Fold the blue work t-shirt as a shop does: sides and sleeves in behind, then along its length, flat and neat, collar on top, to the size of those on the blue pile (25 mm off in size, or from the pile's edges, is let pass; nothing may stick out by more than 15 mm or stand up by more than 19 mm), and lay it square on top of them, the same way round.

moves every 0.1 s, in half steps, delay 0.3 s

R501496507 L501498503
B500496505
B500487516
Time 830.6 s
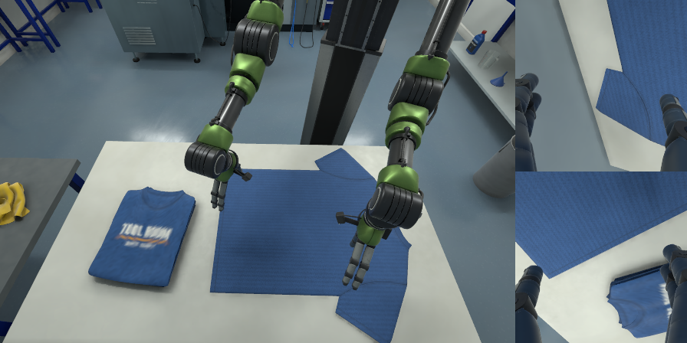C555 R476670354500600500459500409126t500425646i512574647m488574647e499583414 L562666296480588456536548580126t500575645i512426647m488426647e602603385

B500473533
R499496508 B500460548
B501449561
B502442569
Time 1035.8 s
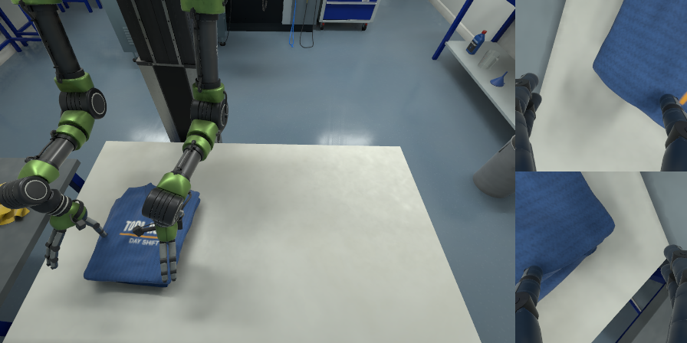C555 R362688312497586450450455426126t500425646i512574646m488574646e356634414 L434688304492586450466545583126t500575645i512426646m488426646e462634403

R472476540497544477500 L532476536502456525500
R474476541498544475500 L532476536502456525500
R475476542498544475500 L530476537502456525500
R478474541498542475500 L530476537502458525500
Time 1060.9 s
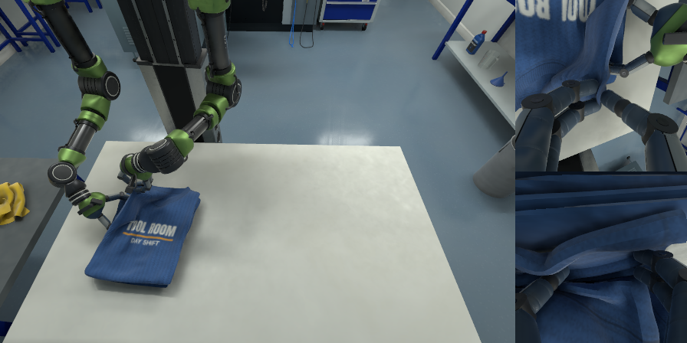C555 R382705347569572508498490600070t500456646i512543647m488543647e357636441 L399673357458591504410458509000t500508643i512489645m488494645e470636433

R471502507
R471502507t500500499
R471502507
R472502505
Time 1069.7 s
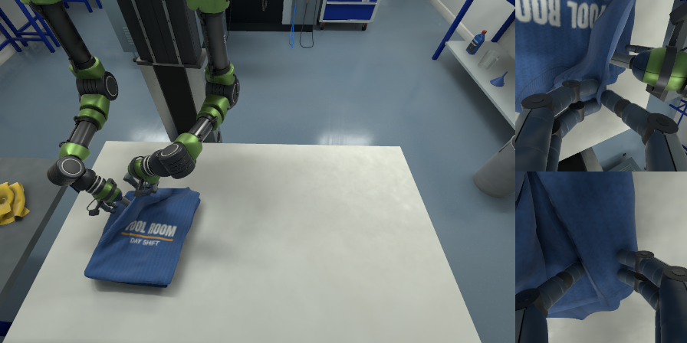C555 R373705352495600500401495510034t500474646i512525646m488525646e356636439 L404672355453588505412453509000t500508643i512489645m488494645e468636433

hold
Rt500501499
hold
hold
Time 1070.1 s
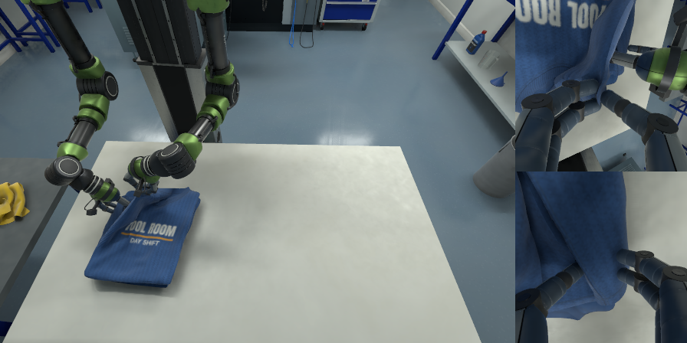C555 R372705352495600501401495510034t500473646i512525646m488525646e356636439 L404672355453588505412453509000t500508643i512489645m488494645e468636433

Rt500505500i500496500m500495500
Rt500504500
Ri500496500
R502498501t500504500i500495500m500495500
Rt500504500m500495500
R502496501i500496500
Rt500504500i500495500m500495500
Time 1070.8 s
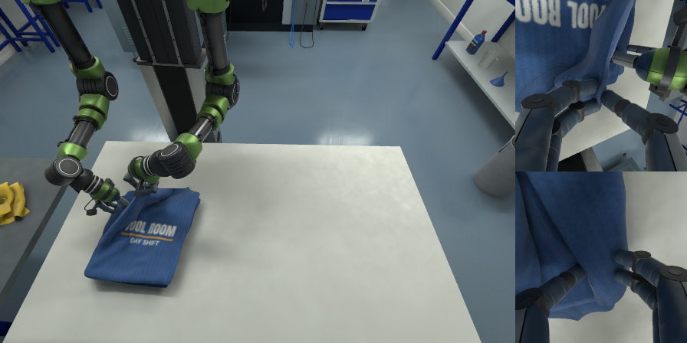C555 R372705352495600501401495510026t500478645i512521646m488521646e356636439 L404672355453588505412453509000t500508643i512489645m488494645e468636433

R501496503t500504500m500495500
R501496503t500504500i500495500m500495500
R503496503t500504500i500495500m500495500
Rt500504500i500495500m500495500
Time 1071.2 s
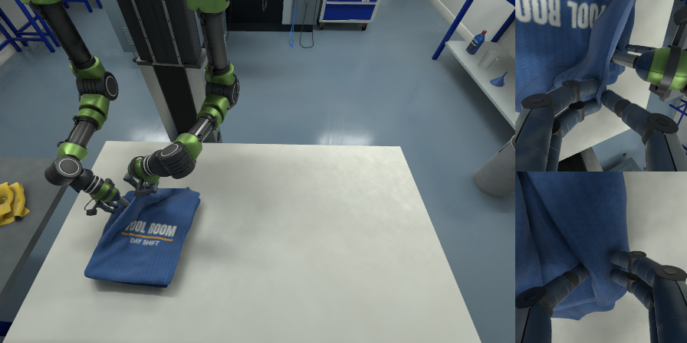C555 R372705352495600500401495510018t500482645i512517646m488516647e356636439 L404672355453588505412453509000t500508643i512489645m488494645e468636433

R502496501t500504500i500495500m500494500
Rt500504500i500495500m500494500
Rt500505500i500495500m500494500
Rt500505500i500494500m500494499
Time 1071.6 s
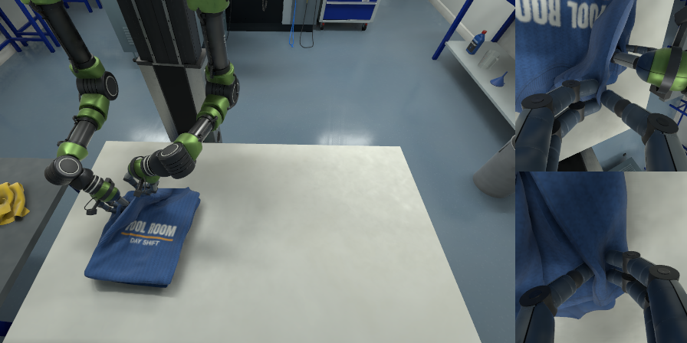C555 R372704352495600500401495510008t500486645i512512647m488511647e356636440 L404672355453588505412453509000t500508643i512489645m488494645e468636433

Rt500506500i500494500m500493499
Rt500502499i500493499
Rt500505498i500496498m500495498
Rt500509496i500493496m500492496
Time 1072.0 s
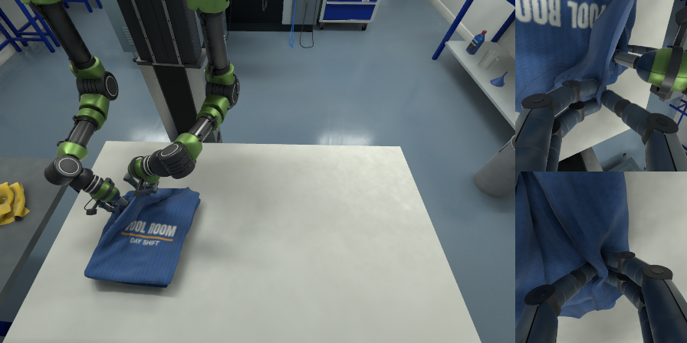C555 R372704352495600501401495510002t500489646i512508648m488507648e356636439 L404672355453588505412453509000t500508643i512489645m488494645e468636433

Rt500513495i500491496m500490496
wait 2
Rt500516493i500488495m500487494 L501498503t500487494i500509497
R501496503t500519491i500485493m500485492 Lt500488494
R501492503499500497500 L504498502i500508497m500511496
R501488503500500496500 L505498498499500502500t500488495
